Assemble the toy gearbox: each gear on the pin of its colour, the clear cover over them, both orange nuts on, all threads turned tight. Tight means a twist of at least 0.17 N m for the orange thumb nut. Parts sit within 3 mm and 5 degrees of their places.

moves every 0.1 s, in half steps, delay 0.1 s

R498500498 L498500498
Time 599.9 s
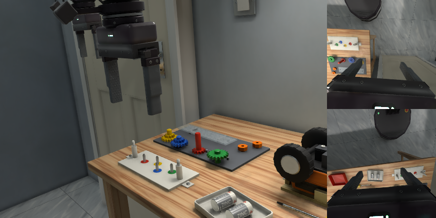C516 R484533374500600500440500580110e474455299 L441523496500600500440500580110e375455458

B503501502
B511502509
B521505517
B530508525
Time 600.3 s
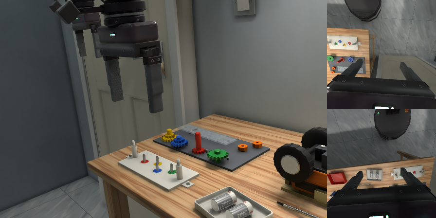C516 R486533379500600500438500579110e478455306 L440522500500600500438500579110e376455461

B537510530
R498498504 B542510534
B544511536
B542511535
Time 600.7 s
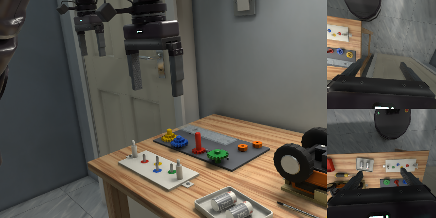C516 R495533406500600500431500572110e494455331 L436523522500600500431500572110e376455475

B538510531
B531508526
B523505519
B513503511
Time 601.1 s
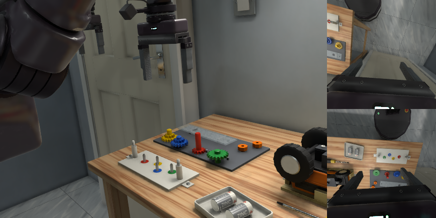C516 R499533428500600499425500566110e504455352 L431524539500600499425500566110e374455486

hold
hold
hold
hold
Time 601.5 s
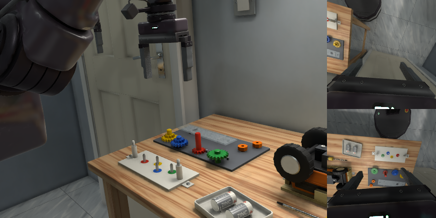C516 R498533428500600500424500566110e505455353 L430522538500600500424500566110e374455487

hold
L500502502
hold
hold
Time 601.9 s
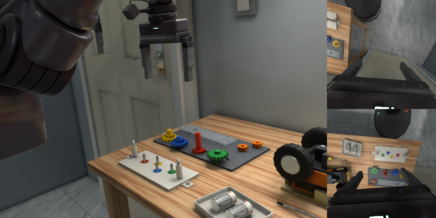C516 R499533429500600500424500566110e505455354 L431523539500600500424500566110e375455487

hold
hold
R507502511500490500460
R517508526500476500460
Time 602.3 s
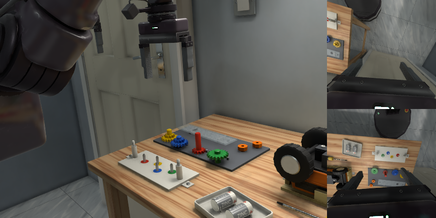C516 R500533430500600500422500563110e505455355 L430523539500600500424500566110e375455487

R529524543500458500460
R536540555502442500460
R538554556502434500460
R535564551500432498460e517528567
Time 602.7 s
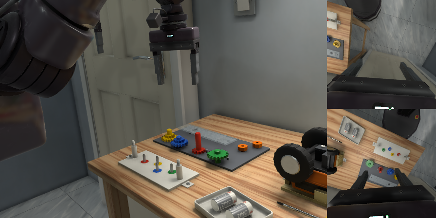C516 R507542441499600500404499527070e506456366 L430523539500600500424500566110e375455487

R531570547502432498464e527542564
R529574543502432500500e528550557
R526578538502434500500e524552556
R521580532502434500500e525558550
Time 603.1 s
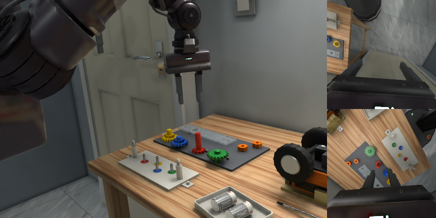C516 R514559451500600500403499476034e511466379 L430523539500600500424500566110e375455487

R515576525502438500500e524562542
R510570515500446498500e516552535
R507550507502460498500e508534523
R502528502502476500500e507522511
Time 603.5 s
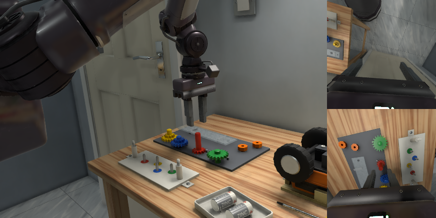C516 R517574456500600500420500440034e515476385 L430523539500600500424500566110e374455487

R500512498
R498502498500498500500
hold
R500498498
